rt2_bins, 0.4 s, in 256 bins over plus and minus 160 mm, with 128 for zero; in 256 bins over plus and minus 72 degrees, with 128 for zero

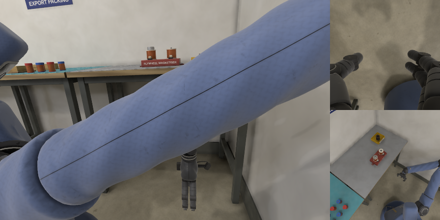R 559 -280 282, 1 0 -100, -83 -57 -1, 100, tips 0 -62 177, 15 60 178, -15 60 178. Base. Camera 107 -602 845, 68 66 -31, 69 -73 -5

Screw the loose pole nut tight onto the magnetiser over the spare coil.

0 128 128 128 128 128 128 88 128 128 128 128 128 128 128 128 128 130 135 129
